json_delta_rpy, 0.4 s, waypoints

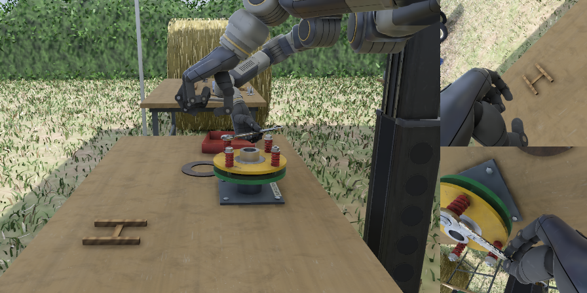R 276 -126 145, -50 86 0, 0 0 -100, 2, tips 15 37 125, 22 54 125, 5 54 126, -9 38 59, -21 38 55. L 427 271 273, 0 0 -100, -99 17 0, 17, tips 17 -24 107, 17 -70 108, 6 -43 74, -10 -40 66, -22 -39 60. Base. Camera 421 985 424, -3 -96 -28, -100 3 -1

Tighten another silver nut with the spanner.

{"right": {"position": {"x": 0.7, "y": -1.9, "z": 0.3}, "rotation": {"roll": 0.0, "pitch": 0.0, "yaw": 0.4}, "grip": 0.00, "thumb": {"thumb_x": 0.0, "thumb_y": 5.5, "thumb_z": -1.8}, "index": {"index_x": -1.2, "index_y": -5.0, "index_z": -2.2}, "middle": {"middle_x": 0.1, "middle_y": -3.6, "middle_z": -1.6}, "ring": {"ring_x": -0.2, "ring_y": 0.1, "ring_z": -0.1}, "little": {"little_x": 0.4, "little_y": 0.1, "little_z": 0.1}}, "left": {"position": {"x": 0.3, "y": 0.5, "z": -0.3}, "thumb": {"thumb_x": 0.1, "thumb_y": -0.1, "thumb_z": 0.0}, "index": {"index_x": 0.0, "index_y": -0.1, "index_z": -0.1}, "middle": {"middle_x": 0.0, "middle_y": 0.0, "middle_z": 0.1}, "ring": {"ring_x": -0.1, "ring_y": 0.1, "ring_z": 0.1}, "little": {"little_x": 0.9, "little_y": -0.3, "little_z": 0.5}}, "base": {"forward": -0.6, "left": -0.1, "turn_left": 0.0}}
